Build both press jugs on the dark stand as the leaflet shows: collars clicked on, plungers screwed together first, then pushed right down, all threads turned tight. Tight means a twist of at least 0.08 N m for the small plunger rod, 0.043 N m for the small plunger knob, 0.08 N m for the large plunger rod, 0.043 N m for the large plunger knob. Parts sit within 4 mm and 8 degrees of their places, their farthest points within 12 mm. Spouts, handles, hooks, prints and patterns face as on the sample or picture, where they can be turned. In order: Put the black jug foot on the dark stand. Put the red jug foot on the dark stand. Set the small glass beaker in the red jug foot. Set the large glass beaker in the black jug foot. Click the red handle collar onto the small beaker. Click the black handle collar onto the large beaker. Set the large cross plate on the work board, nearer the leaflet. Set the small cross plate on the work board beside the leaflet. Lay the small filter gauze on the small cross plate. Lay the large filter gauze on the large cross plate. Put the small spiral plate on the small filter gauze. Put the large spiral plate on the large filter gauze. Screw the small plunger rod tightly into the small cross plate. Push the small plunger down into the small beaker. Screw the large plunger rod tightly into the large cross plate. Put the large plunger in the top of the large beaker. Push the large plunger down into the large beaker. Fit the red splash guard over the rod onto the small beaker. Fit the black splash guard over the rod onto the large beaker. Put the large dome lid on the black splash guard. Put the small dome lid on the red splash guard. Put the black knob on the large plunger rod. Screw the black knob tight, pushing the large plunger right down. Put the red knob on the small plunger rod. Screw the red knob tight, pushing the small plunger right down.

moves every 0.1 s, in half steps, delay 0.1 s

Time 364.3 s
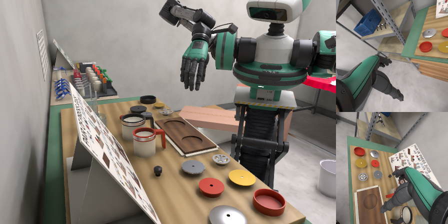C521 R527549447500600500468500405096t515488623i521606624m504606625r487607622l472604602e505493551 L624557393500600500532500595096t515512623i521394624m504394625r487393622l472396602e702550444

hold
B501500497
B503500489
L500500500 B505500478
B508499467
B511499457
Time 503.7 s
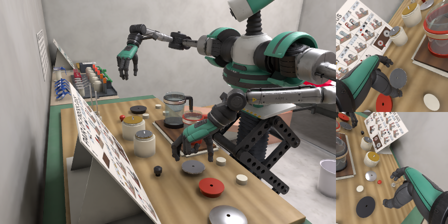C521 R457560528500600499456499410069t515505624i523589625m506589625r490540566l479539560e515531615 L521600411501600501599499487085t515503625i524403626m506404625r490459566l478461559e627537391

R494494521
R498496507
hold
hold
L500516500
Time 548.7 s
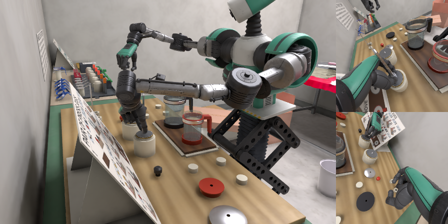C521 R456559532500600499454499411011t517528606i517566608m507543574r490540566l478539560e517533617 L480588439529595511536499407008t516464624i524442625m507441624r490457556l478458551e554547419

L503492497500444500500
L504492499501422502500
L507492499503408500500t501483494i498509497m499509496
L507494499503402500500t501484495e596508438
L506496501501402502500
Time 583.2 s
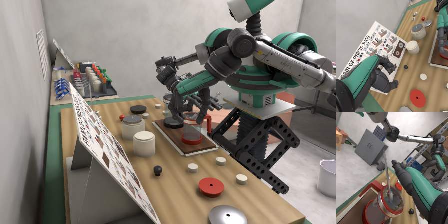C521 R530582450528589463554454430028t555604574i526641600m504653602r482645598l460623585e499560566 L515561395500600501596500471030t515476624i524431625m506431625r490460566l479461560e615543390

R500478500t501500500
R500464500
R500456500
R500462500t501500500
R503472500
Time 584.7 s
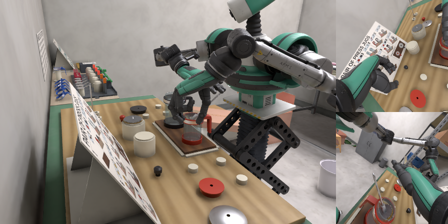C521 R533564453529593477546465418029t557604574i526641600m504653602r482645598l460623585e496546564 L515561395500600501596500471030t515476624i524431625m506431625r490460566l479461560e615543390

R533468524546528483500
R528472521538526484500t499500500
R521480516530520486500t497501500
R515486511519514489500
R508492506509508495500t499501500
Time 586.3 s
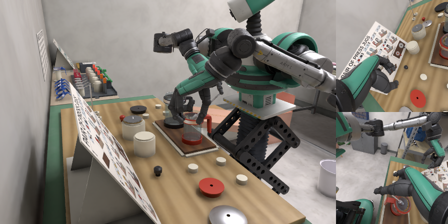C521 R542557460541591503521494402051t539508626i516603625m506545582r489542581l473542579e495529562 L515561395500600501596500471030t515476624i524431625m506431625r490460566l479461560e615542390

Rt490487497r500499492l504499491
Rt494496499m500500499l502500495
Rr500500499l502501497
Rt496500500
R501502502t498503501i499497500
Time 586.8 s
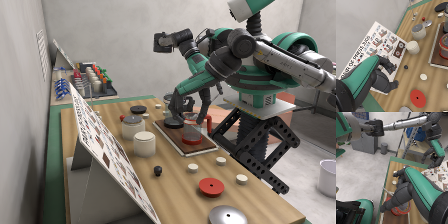C521 R542557460541591503520494402070t516488623i516602625m506544575r490540566l479539560e495529562 L515561395500600501596500471030t515476624i524431625m506431625r490460566l479461560e615542390

R506514501t499509501i499491500
R511526501t500511501i500490500
R515534503t500511500
R517534502t500509497i500492491e500508500
R515530503t500511491i500489483e500504500
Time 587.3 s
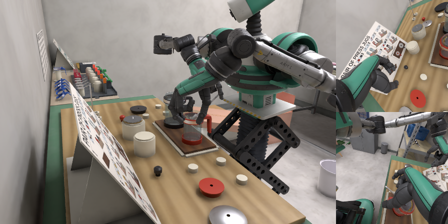C521 R544563460541591503521494402051t515501624i515590625m506544575r490540566l479539560e495531562 L515561395500600501596500471030t515476624i524431625m506431625r490460566l479461560e615542390

R510520502t501513483i501490483e500504500
R504510502t501510485i502491490e500504500
Rt501510490i502490497e500502497
Rt501510497i501489500
Rt501511499i501489500
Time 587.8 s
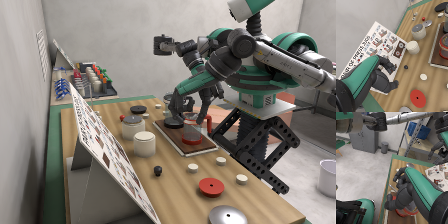C521 R546567460541591503520494402024t517518607i517572608m506544575r490540566l479539560e495532562 L515561395500600501596500471030t515476624i524431625m506431625r490460566l479461560e615543390

Rt500509500i500495500
Rt500506500i500496500
Rt500497500i501495500
Rt500499500
Rt500501500i500495500
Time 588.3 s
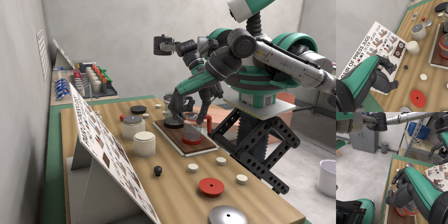C521 R546567460541591503521494402011t517527607i518562608m506543574r490540566l479539560e495532562 L515561395500600501596500471030t515476624i524431625m506431625r490460566l479461560e615543390

Rt500504500i500495500
Rt500505500i500495500
Rt501505500i501495500
Rt501505500i501495500
Rt500504500i500495500
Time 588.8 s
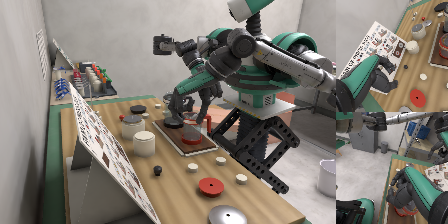C521 R546567460541591503521494402001t517533607i519555608m506543574r490540566l479539560e495532562 L515561395500600501596500471030t515476624i524431625m506431625r490460566l479461560e615543390

Rt500504499i500497499
Rt500499499i500499499
Rt500502498i501496497m500500499r500500499l500500499
Rt501506496i502493495m500500497r500500497l500500497
Rt501509496i502491495l501500497
Rt501508496i501492495m500500497r500500497
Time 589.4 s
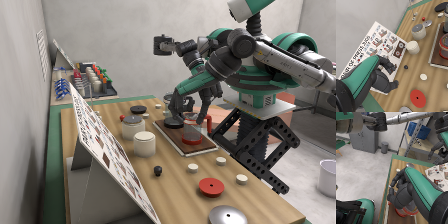C521 R546567460541591503521494402000t518535606i520552608m506543573r490540565l479539559e495532562 L515561395500600501596500471030t515476624i524431625m506431625r490460566l479461560e615543390

Rm500500497r500500497l501501497
R500500500t501505498i501494497m500500497
Rt501504498i501495497m500500497r500500497l500500498
R500498500502500499500m500500497r500501497l500500498
R496496498502500493500m500500497l500500498
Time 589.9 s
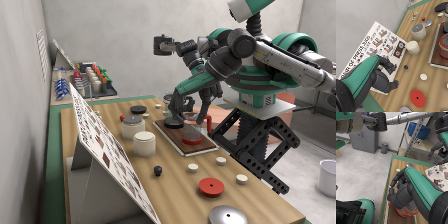C521 R546567460541591503520494402000t518535606i520551608m506544568r490540560l479540555e495532562 L515561395500600501596500471030t515476624i524431625m506431625r490460566l479461560e615543390

R490490498503500487500m500500497r500501498l500501498
R485486497504500483500
R483484496506500479500
R482484494506500479500i500496498m500501499r500501499l500501499
R484486493505500481500
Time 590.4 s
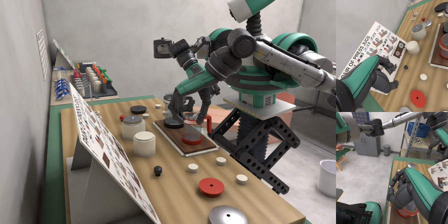C521 R543563460553584507520495402000t518535606i520551608m506544564r490541558l478541552e495536561 L515561395500600501596500471030t515476624i524431625m506431625r490460566l479461560e615543390

R489492496504500489500
R497498500502500496500
hold
hold
R494494499501500494500
R487490497503500487500
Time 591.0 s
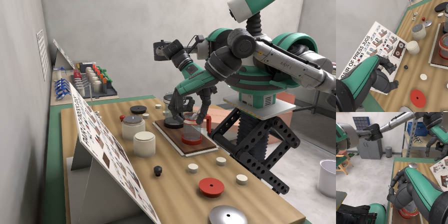C521 R542562459559580508520496402000t518535606i519551608m506545564r490542557l478542552e495539560 L515561395500600501596500471030t515476624i524431625m506431625r490460566l479461560e615543390

R481488493506500482500e501508489
R478490492508500478500e503514487
R475492492509500474500e503518485
R472492492508500472500e504520483
R470492492508500472500
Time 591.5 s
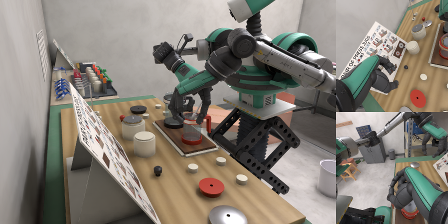C521 R537559458572568512519498402000t518535606i519551608m506545564r490542557l478542552e496542558 L515561395500600501596500471030t515476624i524431625m506431625r490460566l479461560e615543390

R470494492508500472500
R470498492508500472500
R471498490508500475500
R474498493505500478500
R479500494505500481500
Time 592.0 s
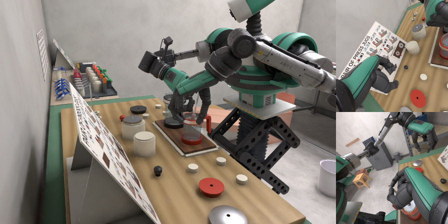C521 R530557455587547516519500402000t518535606i519551608m506545564r490542557l478542552e497548552 L515561395500600501596500471030t515476624i524431625m506431625r490460566l479461560e615542390

R483500496506500485500e507520484
R486500496504500489500e508520485
R490500498504500492500
R496500498501500494500
R499500498500500497500
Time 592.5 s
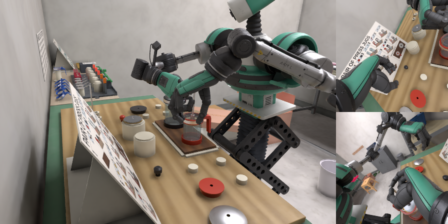C521 R525556454592534518519501402000t518535606i519551608m506545564r490542557l478542552e499552549 L515561395500600501596500471030t515476624i524431625m506431625r490460566l479461560e615542390

hold
hold
R500506500
R500514500
R500520500
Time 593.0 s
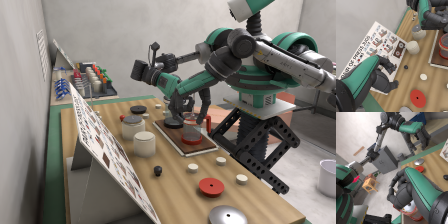C521 R525557454593533518519501402000t518535606i519551608m506545564r490542557l478542552e499553548 L515561395500600501596500471030t515476624i524431625m506431625r490460566l479461560e615542390

R500522500
R501522502
R501524502
R500524500
R500522500
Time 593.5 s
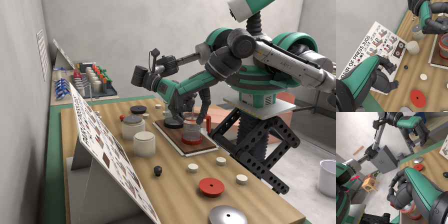C521 R525562454593533518519501402000t518535606i519551608m506545564r490542557l478542552e500556548 L515561395500600501596500471030t515476624i524431625m506431625r490460566l479461560e615542390

R500518500
R500516500
R500510500
Rt501504499i501495497r499501500
hold
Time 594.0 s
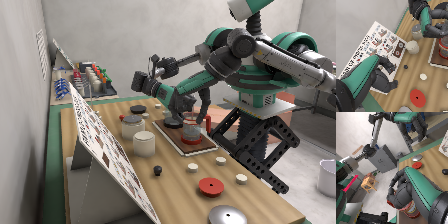C521 R525567454593533518519501402000t518535606i519551608m506545564r490542557l478542552e501558548 L515561395500600501596500471030t515476624i524431625m506431625r490460566l479461560e615542390

hold
Rt500502499i500498498
Rt500500499i499500500r501500500
Rt500499500i500501500
Rt500498500i500502500
Rt500497500i500503500
Rt500497500i500503500
Rt500492500i499511500m500499504r499499502l500499501
Rt499492501i498512499m500499507r500497504l501497503
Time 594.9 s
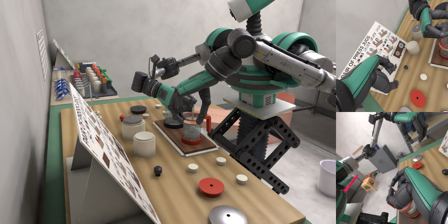C521 R525567454593533518519501402003t518532606i519555608m506545564r491543557l478542552e501558548 L515561395500600501596500471030t515476624i524431625m506431625r490460566l479461560e615542390

Rt499496500m500499507r500498506l500498505
Rt500501500m500500506l500499503
Rr500500504l500500502
Rl501500502
Rm500500501r500500502
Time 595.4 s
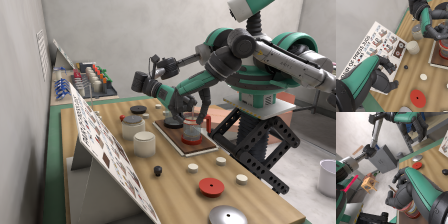C521 R525567454593533518519501402013t518527607i517567608m506543573r490540564l478539556e501558548 L515561395500600501596500471030t515476624i524431625m506431625r490460566l479461560e615542390

Rm500500501r500500502l500500502
Rl500500502
R497492500
R489476499
R479460497
R472446495e493466485
R468438496500502500500e493468485
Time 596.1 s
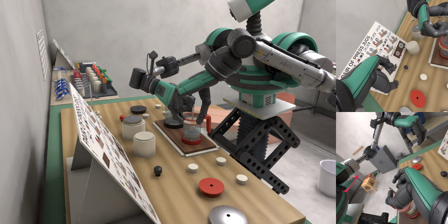C521 R523563454593533518519501402013t518527607i517567608m506543574r490540566l479539559e500556547 L515561395500600501596500471030t515476624i524431625m506431625r490460566l479461560e615542390

R463438502500504500500e497480490
R447454521500512500500
R428476545500522500500
R413494565500530500500
R410500570499534498500
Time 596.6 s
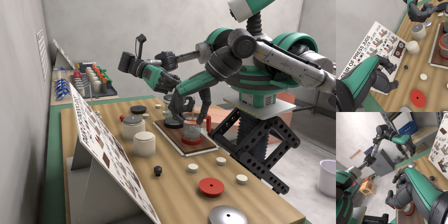C521 R510550457594533510510501400013t518527607i517567608m506543574r490540566l479539559e498551550 L515561394500600501596500471030t515476624i524431625m506431625r490460566l479461560e615542390

R410500570499534498500e497502586
R412500569500534500500e499496579
R413500567500534500500e503496573
R412502569500534500500e507498565
R412500569500532500500e509496558
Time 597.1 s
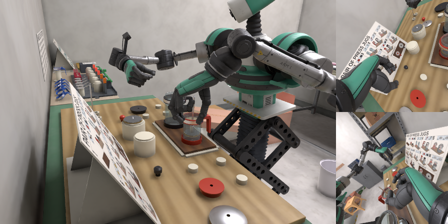C521 R486550474592533479478501402013t518527607i517567608m506543574r490540566l479539559e497551572 L515561395500600501596500471030t515476624i524431625m506431625r490460566l479461560e615543390

R413500567500532500500e510494552
R413500567500534500500e510494546
R413500567500534500500e512494542
R414500569500534500500e510494536
R414500569499534498500e507494530
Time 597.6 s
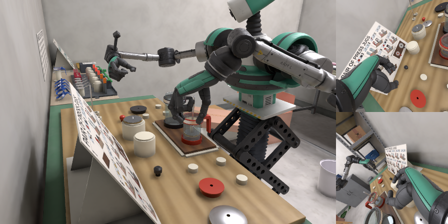C521 R462550491581532452449500414013t518527607i517567608m506543574r490540566l479539559e500550586 L515561395500600501596500471030t515476624i524431625m506431625r490460566l479461560e615542390

R413500567500534500500e508492525
R415502566500534500500e505492519
R415500566500534500500e503492513
R415500566500534500500e501490507
R415500566500534500500e500490503
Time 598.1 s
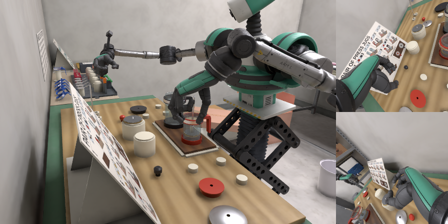C521 R438550509563532429425500434013t518527607i517567608m506543574r490540566l479539559e502548592 L515561395500600501596500471030t515476624i524431625m506431625r490460566l479461560e615543390

R416502565500534500500e497490500
R422516563500538500500
R430538556500542500500
R448560544498542501500
R471576527498538501500
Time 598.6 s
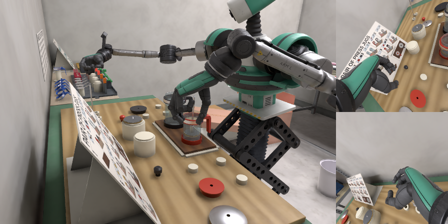C521 R415554525535531412407500463013t518527607i517567608m506543574r490540566l479539559e502548594 L515561395500600501596500471030t515476624i524431625m506431625r490460566l479461560e615543390

R490574513498530501500
R500556503498520501500
R503534500500512500500
R502514499
hold
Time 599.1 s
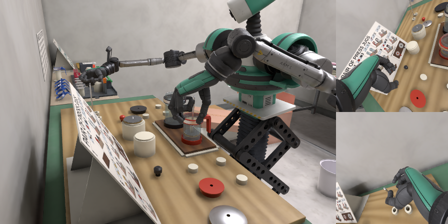C521 R410569529513530406401499486013t518527607i517567608m506543574r490540566l479539559e508555601 L515561395500600501596500471030t515476624i524431625m506431625r490460566l479461560e615543390

hold
hold
R504502489
R504506476
R506510466
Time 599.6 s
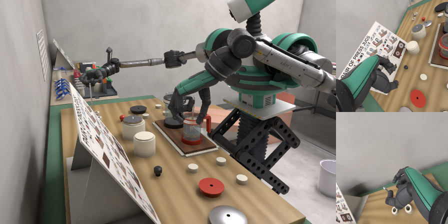C521 R410570527513530406401500486013t518527607i517567608m506543574r490540566l479539559e509555602 L515561395500600501596500471030t515476624i524431625m506431625r490460566l479461560e615543390

R508510462
R506510466e496500493
R504506476e496498493
R501502489e499498496
hold
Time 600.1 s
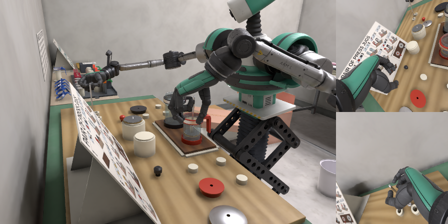C521 R411573519513530406401500486013t518527607i517567608m506543574r490540566l479539559e508556599 L515561395500600501596500471030t515476624i524431625m506431625r490460566l479461560e615543390

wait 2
Rt500505500i501495500
hold
Ri501495500
Rt500502500i500495500
Ri500495500
